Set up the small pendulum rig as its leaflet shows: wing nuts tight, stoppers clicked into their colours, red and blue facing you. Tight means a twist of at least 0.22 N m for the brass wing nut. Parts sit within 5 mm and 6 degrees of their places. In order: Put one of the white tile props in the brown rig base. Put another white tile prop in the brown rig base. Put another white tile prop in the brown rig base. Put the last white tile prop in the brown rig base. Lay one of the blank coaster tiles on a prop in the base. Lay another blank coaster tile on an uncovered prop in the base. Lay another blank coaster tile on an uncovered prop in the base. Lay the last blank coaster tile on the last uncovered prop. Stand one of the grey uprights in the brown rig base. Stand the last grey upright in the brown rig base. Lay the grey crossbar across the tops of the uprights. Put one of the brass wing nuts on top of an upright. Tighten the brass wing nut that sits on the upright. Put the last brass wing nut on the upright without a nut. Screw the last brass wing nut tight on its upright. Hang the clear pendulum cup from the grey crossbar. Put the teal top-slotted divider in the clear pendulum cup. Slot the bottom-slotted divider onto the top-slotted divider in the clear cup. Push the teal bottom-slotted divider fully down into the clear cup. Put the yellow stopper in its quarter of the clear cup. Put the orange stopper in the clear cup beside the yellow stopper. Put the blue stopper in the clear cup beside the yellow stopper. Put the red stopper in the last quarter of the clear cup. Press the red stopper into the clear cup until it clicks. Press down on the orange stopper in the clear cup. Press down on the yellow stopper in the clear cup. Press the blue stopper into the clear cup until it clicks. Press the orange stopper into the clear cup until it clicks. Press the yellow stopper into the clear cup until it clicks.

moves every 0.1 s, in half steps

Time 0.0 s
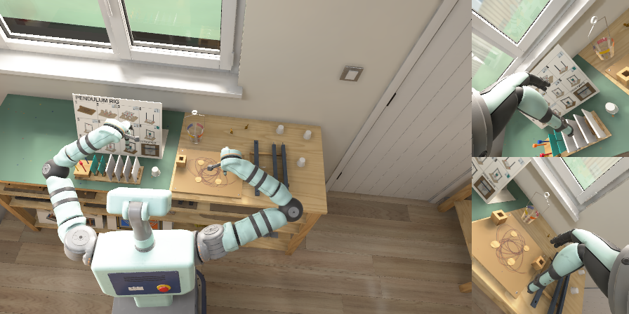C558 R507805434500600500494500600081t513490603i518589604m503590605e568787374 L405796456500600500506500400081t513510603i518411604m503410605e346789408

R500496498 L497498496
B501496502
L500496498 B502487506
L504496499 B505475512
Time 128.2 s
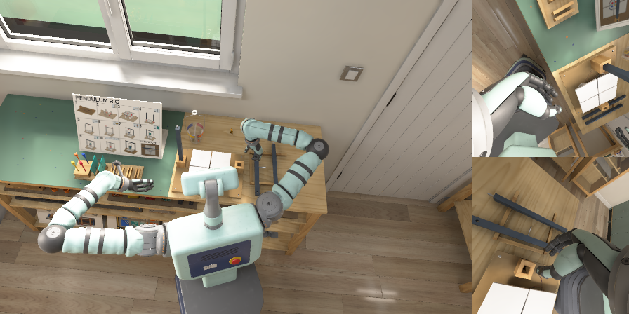C558 R540833465464592514584538461032t513517605i520562605m505562605e599777437 L428830420594513530512401506015t512475604i520447605m505447605e367781339

R599540512498474470500
R595544510496474470500
R590548509496472470500
R584554508496472472500
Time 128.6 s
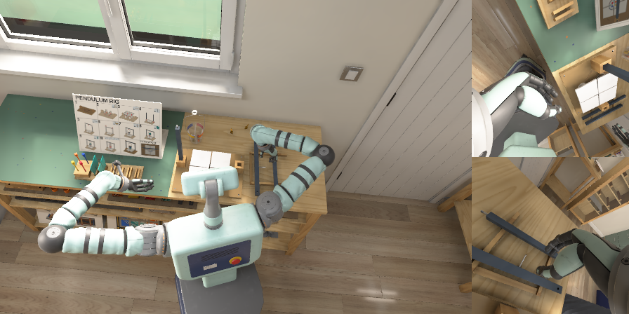C558 R560843467481598505596519479032t513517605i520562605m505562605e606781432 L428830420594513530512401506015t512475604i520447605m505447605e367781339

R576558507498472472500
R563562505498472472500
R551562501498472474500
R530540500500482484500
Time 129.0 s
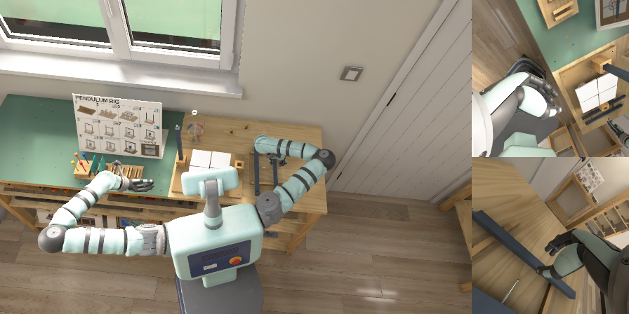C558 R573857468498600500600502499032t513517605i520562605m505562605e608787431 L428830420594513530512401506015t512475604i520447605m505447605e367781339

hold
hold
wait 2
R502498500
hold
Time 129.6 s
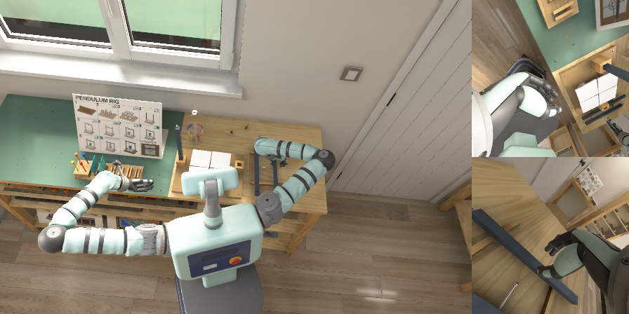C558 R573857468500600500600500500032t513517605i520562605m505562605e609788431 L428830420594513530512401506015t512475604i520447605m505447605e367781339

R502506498500500498500e491500507
R500522498
R500530500
R500530500
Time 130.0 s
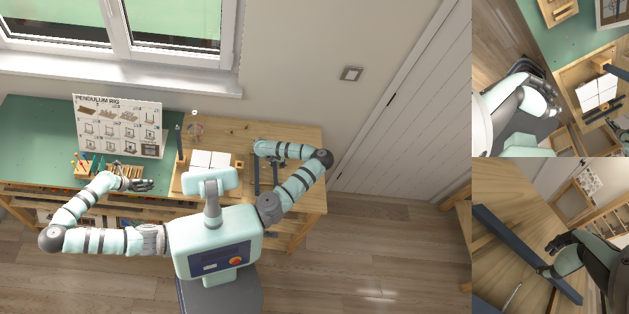C558 R573862468501600500600499499032t513517605i520562605m505562605e607789433 L428830420594513530512401506015t512475604i520447605m505447605e367781339

R500526498
R502524498
R502518498
R500508498
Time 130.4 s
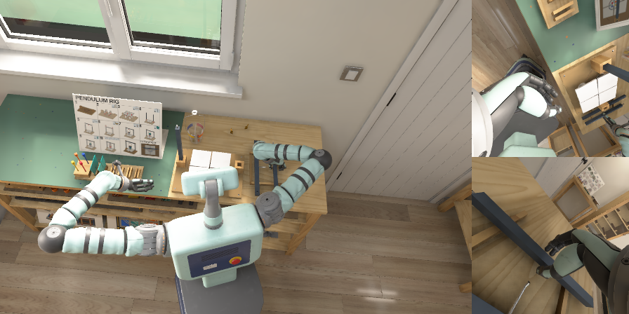C558 R574868468501600500600499500032t513517605i520562605m505562605e607792434 L428830420594513530512401506015t512475604i520447605m505447605e367781339

hold
hold
Rt500503500i500497500m500497500
Rt500506500i500495500m500495500
Ri500495500m500495500
